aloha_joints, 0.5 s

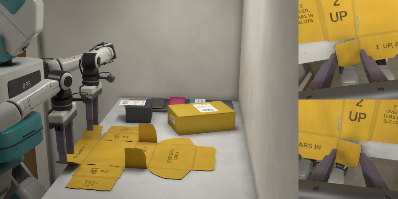R joints 91 41 -76 117 -81 101 -111, 376 -136 851, -1 5 -100, 15 -99 -5, 57. L joints 105 49 -89 129 -74 91 -90, 329 158 850, 1 -5 -100, 15 -99 5, 57. Torso joints 202. Base. Camera 1048 -1263 1411, -31 91 -28, 95 32 -1
[1.839, 0.858, -1.551, 2.255, -1.291, 1.582, -1.579, 0.45, 1.596, 0.711, -1.318, 2.047, -1.407, 1.758, -1.931, 0.45, 0.202, 0.000, 0.000, 0.000]

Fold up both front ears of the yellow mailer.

[1.815, 0.831, -1.464, 2.215, -1.259, 1.468, -1.571, 0.34, 1.568, 0.679, -1.229, 2.019, -1.333, 1.659, -1.917, 0.34, 0.201, 0.000, 0.000, 0.000]
